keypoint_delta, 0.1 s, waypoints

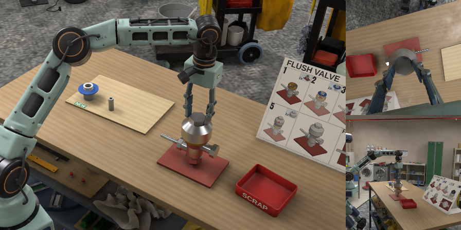R 118 825 1047, 0 100 0, -87 0 50, 54. Base. Camera 1038, 3 62 78, 100 -5 0

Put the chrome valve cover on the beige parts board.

R500501499483499511517499491 B501500500
